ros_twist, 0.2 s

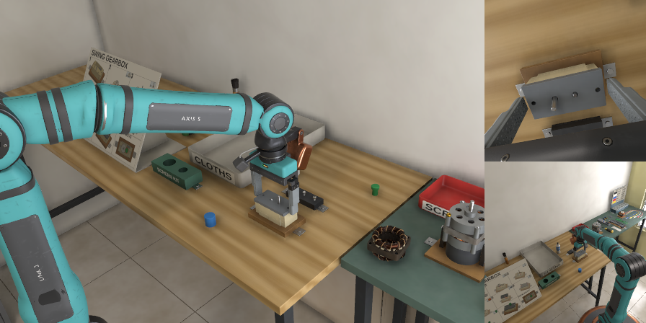R 550 -172 62, 0 0 -100, 2 100 0, 107. Camera -139 -850 762, 57 64 -52, 71 -70 -9

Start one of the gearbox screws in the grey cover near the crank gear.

twist: {linear: {x: 0.000, y: -0.003, z: 0.064}, angular: {x: 0.00, y: 0.00, z: 0.00}}
gripper: {position: 0.110}
